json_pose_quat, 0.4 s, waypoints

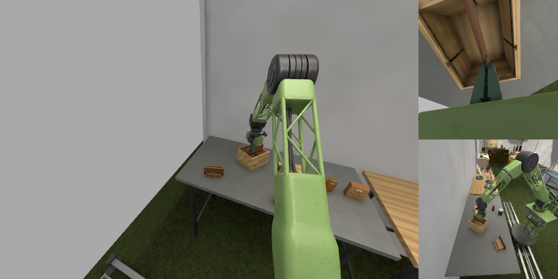R 901 -55 120, 0 -1 -100, -83 -56 0, 3. Base. Camera 29 199 775, 84 5 -54, 5 -100 0
{"arm": {"position": [0.901, -0.055, 0.120], "rotation": [0.003, 0.883, -0.470, 0.000], "gripper": 0.003}, "base": [0.000, 0.000, 0.000]}

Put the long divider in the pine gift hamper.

{"arm": {"position": [0.901, -0.055, 0.086], "rotation": [0.000, 0.880, -0.476, 0.001], "gripper": 0.000}, "base": [0.000, -0.001, 0.000]}
